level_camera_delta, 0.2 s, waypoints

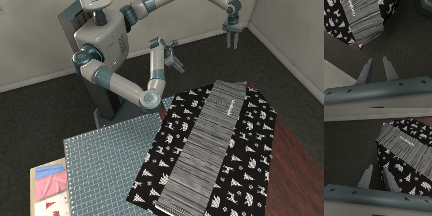R 101 974 955, 57 82 10, 10 5 -99, 36. L 459 964 1147, 18 97 -19, -80 25 55, 36. Camera 1177, -2 83 56, 100 2 0

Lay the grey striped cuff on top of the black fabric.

done
